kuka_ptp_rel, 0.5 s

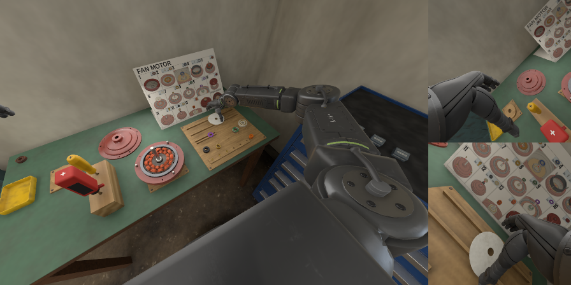R joints 76 52 -96 77 70 -33 22, 636 -301 37, 5 1 -100, 97 24 5, 81, tips 12 -17 100, 18 96 100, 3 97 102, -10 96 98, -24 95 81. L joints 147 61 -128 113 91 -68 49, 502 270 347, 0 0 -100, -100 0 0, 81, tips 13 10 103, 18 -89 104, 3 -90 105, -11 -90 102, -24 -88 86. Torso joints 710. Base. Camera 120 -34 564, 53 -27 -80, -46 -89 0

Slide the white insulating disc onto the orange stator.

R: PTP_REL {A1 -2.65, A2 -1.08, A3 0.05, A4 -2.59, A5 0.15, A6 3.01, A7 -0.96}
